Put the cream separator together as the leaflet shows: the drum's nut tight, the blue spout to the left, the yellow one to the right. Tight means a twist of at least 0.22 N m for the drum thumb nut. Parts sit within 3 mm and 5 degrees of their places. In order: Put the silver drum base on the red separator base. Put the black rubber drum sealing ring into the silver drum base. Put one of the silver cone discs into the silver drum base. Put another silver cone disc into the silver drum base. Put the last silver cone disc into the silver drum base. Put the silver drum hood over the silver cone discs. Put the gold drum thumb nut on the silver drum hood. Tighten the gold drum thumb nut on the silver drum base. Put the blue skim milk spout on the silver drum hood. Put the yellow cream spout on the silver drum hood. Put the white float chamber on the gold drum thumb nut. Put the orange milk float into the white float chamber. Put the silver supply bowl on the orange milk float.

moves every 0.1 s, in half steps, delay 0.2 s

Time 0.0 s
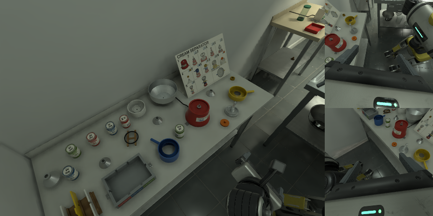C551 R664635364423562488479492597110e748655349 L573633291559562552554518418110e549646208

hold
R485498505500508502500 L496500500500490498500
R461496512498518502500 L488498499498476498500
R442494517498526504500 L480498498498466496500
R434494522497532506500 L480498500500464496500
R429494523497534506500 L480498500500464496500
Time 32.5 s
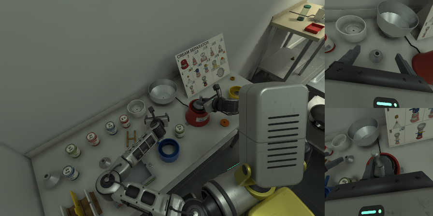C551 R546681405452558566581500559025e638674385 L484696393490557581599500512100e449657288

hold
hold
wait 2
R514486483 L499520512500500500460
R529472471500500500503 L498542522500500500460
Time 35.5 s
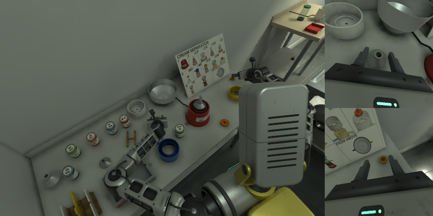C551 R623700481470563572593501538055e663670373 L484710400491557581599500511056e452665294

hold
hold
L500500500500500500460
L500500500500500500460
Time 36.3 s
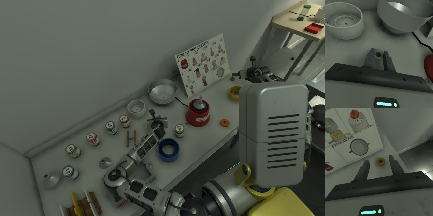C551 R624701483471563572593500537055e661671375 L484710400491557581599500511025e452665294

Re502494500 L502450500
L506426501
L512410501
L526406502500502500500
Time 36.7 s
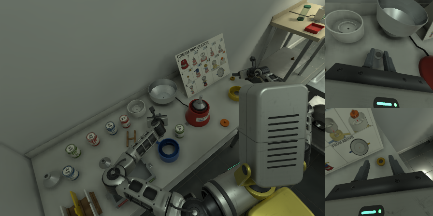C551 R624701483471563572593500537055e661670375 L484705400490557581599500512025e452661294

L538406504500506500500
L552412505500512500500e512448517
L564420506500518500500
L574428507500520500500
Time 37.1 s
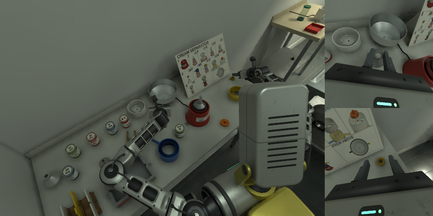C551 R624701483471563572593500537055e661670375 L491682400493557582600500509025e453652296

L580436508500520500500
L586446508500520500500
L588452508500518500500
L586460508500512500500e536468540
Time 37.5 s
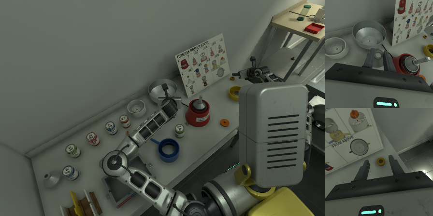C551 R624701483471563572593500537055e661670375 L507667402505557582600500494025e457642301

L584466506500506500500e540468540
L586468508e548472545
L590470508e556470545
L588478508
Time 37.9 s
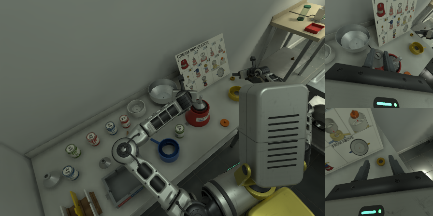C551 R624701483471563572593500537055e661670375 L527658403511558581599500486025e465636310

L580492506
L554510505
L528522503
L508518501
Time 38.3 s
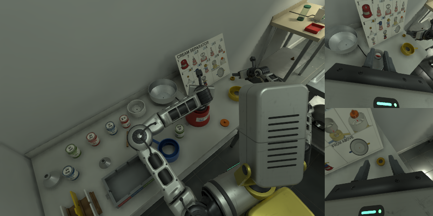C551 R624701483471563572593500537055e661670375 L545655405512558581599500486025e478630320

L502506500
hold
L500500500
hold
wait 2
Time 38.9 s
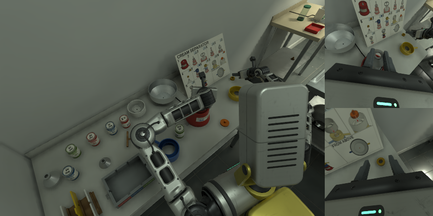C551 R624701483471563572593500537055e661670375 L547658405511558581599500486025e480632322

L500506498
L498514496
L498526496
L500536498
L500534500
L500528500
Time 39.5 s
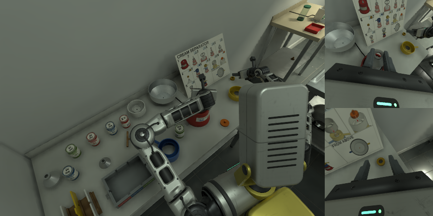C551 R624701483471563572593500537055e661670375 L547661405512558581599500486025e479633322

L500526500
L500528500
L500538500e496514502
L500546500e494518501
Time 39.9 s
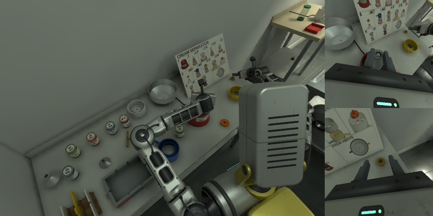C551 R624701483471563572593500537055e661670375 L547668405511558581599500486025e479637323

L500540500
L500530500
hold
L500504500
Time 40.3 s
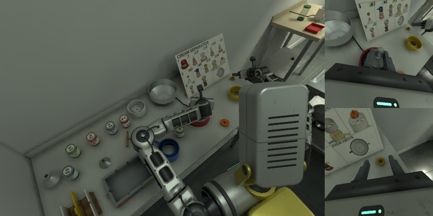C551 R624701483471563572593500537055e661670375 L547676405511558581599500486025e478641324

hold
hold
L500502500500500500527
hold
L500500500
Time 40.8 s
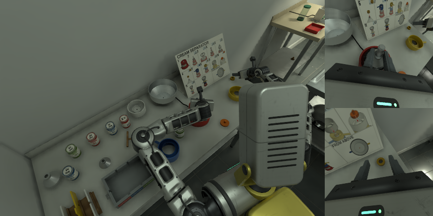C551 R624701483471563572593500537055e661670375 L547678405512557581599500486025e478642324

hold
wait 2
L496484478500500500504
L490470455500498500500
L469470443500488500500
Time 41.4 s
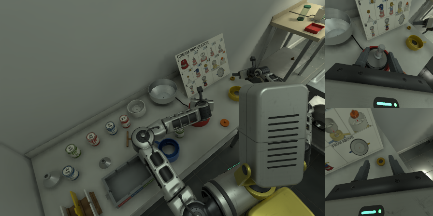C551 R624701483471563572593500537055e661670375 L547678405512558581599500486052e478642324

L449478441500478500500e469476467
L429492443498470500500e469480465
L414504450498464500500e463490462
L410512455498462500500e465498465
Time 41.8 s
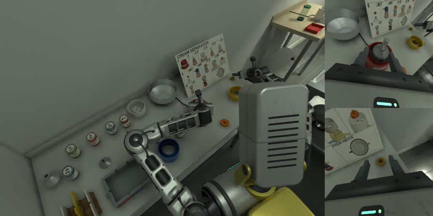C551 R624701483471563572593500537055e661670375 L541672393505557582600500494056e472638318

L410514457500462500500e471502467
L408514457500462500500e471504465
L408516457498462500500e469506463
L407516459498464500500e472506461
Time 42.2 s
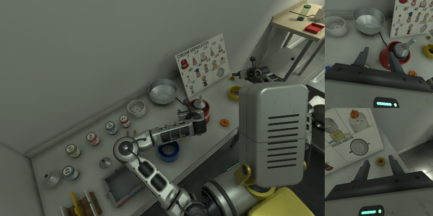C551 R624701483471563572593500537055e661670375 L521674383483558580598500521056e465637310

L407518459498462500500
L408518457498462500500
L410518457498462500500
L410516457498462500500e478510460
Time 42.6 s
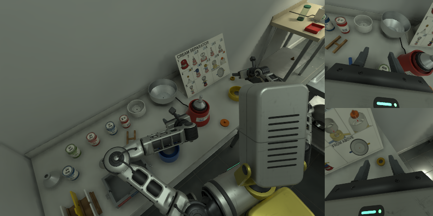C551 R624701483471563572593500537055e661670375 L501677373462558572588499548056e458639301

L412518457498464500500e480508458
L412518457500464500500e480512456
L412518457500462500500e482514458
L412518457498462500500e484512458
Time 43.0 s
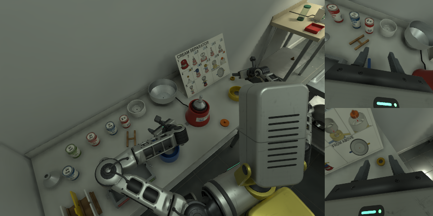C551 R624701483471563572593500537055e661670375 L481681364444559558571499570056e452641292

L412518455498464500500
L414518456500464500500
L414518456500464500500
L414518456498464500500
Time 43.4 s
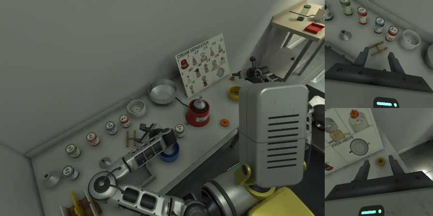C551 R624701483471563572593500537055e661670375 L461685354430560539549500587056e449645282

L416518456500462500500
L416518458500462500500e495506471
L416520456500464500500e496506474
L422520458500466500500e498506480
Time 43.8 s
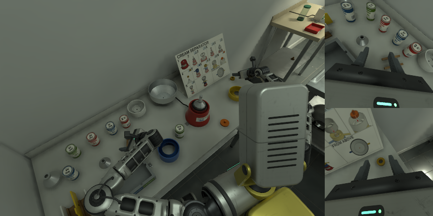C551 R624701483471563572593500537055e661670375 L442689344422560518522500598056e447649274

L429520463500468500500
L446516473500476500500
L465514483500486500500
L485508493500494500500
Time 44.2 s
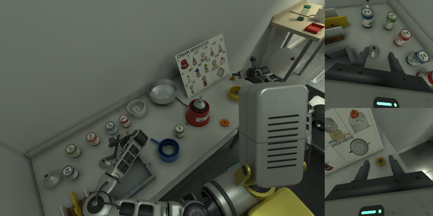C551 R624701483471563572593500537055e661670375 L424694335420560497495500600056e446650269

hold
L500500500
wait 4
L492522497
L482542496
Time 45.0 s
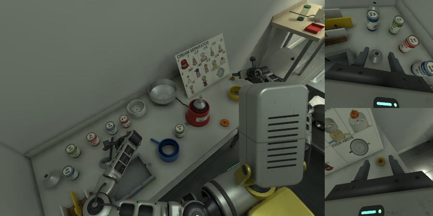C551 R624701483471563572593500537055e661670375 L420696333421561491489500599056e446651268

L476552496498498502500
L476552496
L480544498
L486532499
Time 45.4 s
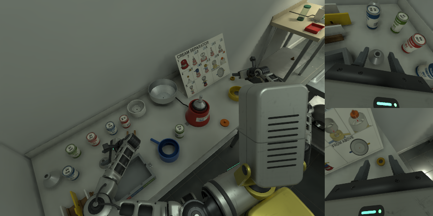C551 R624701483471563572593500537055e661670375 L416703332421560490488500599056e446653269

L494516499
hold
hold
L500500500500500500460
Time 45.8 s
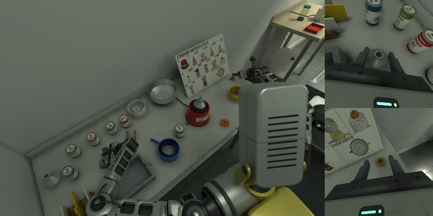C551 R624701483471563572593500537055e661670375 L413711332420560490488501599056e446656269

L500500500500500500460
L500500500500500500460
L500500500500500498474
L500496500500502500500
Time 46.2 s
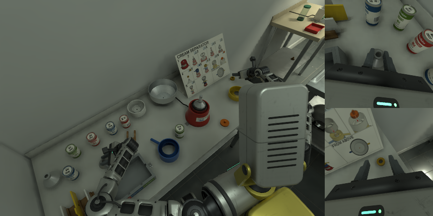C551 R624701483471563572593500537055e661670375 L413710332420560490488500599025e446656269

L504474502502506500500
L509452509502512498500
L533450535500520498500
L558460562500530500500e502482524
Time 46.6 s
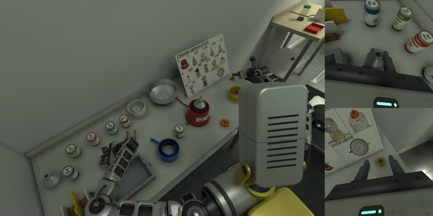C551 R624701483471563572593500537055e661670375 L414707332420560493492500600025e446655268

L575472575500534502500e503482536
L581480574500536500500e506488545
L586478568500536500500e506490541
L589470561500536500500e508482539
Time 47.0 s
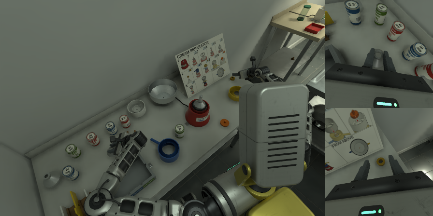C551 R624701483471563572593500537055e661670375 L427699345421560512514500599025e446651271

L591466557500536500500
L591462555500536500500
L592460551500536500500
L592458549500536500500e513474535
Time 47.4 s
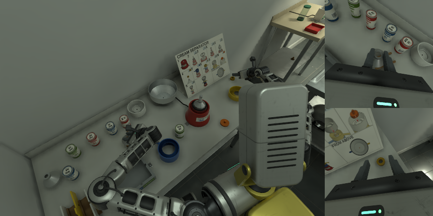C551 R624701483471563572593500537055e661670375 L447692359427560533541500591025e448648280

L592456549502536498500e517474538
L594456547500536498500e519474538
L594456547500536500500e519476538
L594456545500536500500e522474538
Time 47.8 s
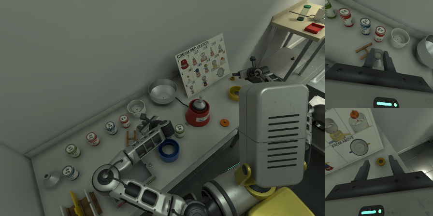C551 R624701483471563572593500537055e661670375 L468682370439560551564500577025e451643289

L592454545500536500500e525472536
L592454543502536500500e527472535
L594454543502536500500
L597454541500536500500
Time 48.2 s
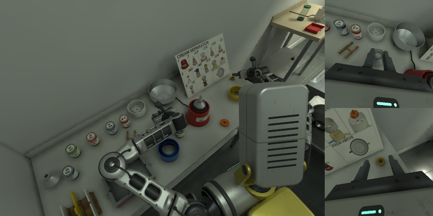C551 R624701483471563572593500537055e661670375 L489672380455560566583500556025e456637298

L597456541500536498500
L597456541500536498500
L597458541500536500500
L599460541502536500500e541482536
